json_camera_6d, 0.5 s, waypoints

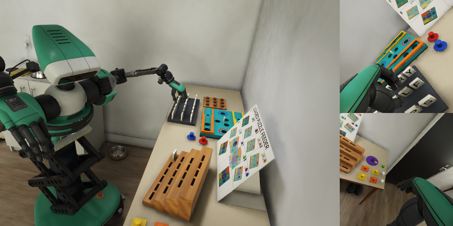R -353 81 607, -7 87 49, 86 30 -42, 96, tips 15 -12 123, 21 106 124, 4 106 125, -13 107 122, -28 104 102. L 56 -72 1436, 3 84 55, -97 -11 22, 20, tips 15 -30 124, 23 -64 126, 6 -64 126, -10 -40 66, -21 -39 60. Base. Camera 755, 7 -87 -48
{"right": {"position": [-0.353, 0.081, 0.607], "rotation": [0.513, -0.387, 0.767, 0.856, 0.304, -0.419], "gripper": 0.096, "thumb": [0.015, -0.012, 0.123], "index": [0.021, 0.106, 0.124], "middle": [0.004, 0.106, 0.125], "ring": [-0.013, 0.107, 0.122], "little": [-0.028, 0.104, 0.102]}, "left": {"position": [0.056, -0.072, 1.436], "rotation": [-0.241, 0.537, -0.808, -0.970, -0.111, 0.216], "gripper": 0.020, "thumb": [0.015, -0.030, 0.124], "index": [0.023, -0.064, 0.126], "middle": [0.006, -0.064, 0.126], "ring": [-0.010, -0.040, 0.066], "little": [-0.021, -0.039, 0.060]}, "base": [0.000, 0.000, 0.000]}

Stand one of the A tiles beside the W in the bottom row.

{"right": {"position": [-0.353, 0.080, 0.607], "rotation": [0.513, -0.386, 0.767, 0.856, 0.304, -0.419], "gripper": 0.096, "thumb": [0.015, -0.012, 0.123], "index": [0.021, 0.106, 0.124], "middle": [0.004, 0.106, 0.125], "ring": [-0.013, 0.107, 0.122], "little": [-0.028, 0.104, 0.102]}, "left": {"position": [0.066, -0.136, 1.584], "rotation": [-0.197, 0.544, -0.816, -0.980, -0.094, 0.174], "gripper": 0.019, "thumb": [0.015, -0.030, 0.124], "index": [0.023, -0.064, 0.126], "middle": [0.006, -0.064, 0.126], "ring": [-0.010, -0.040, 0.066], "little": [-0.021, -0.039, 0.059]}, "base": [0.000, 0.000, 0.000]}
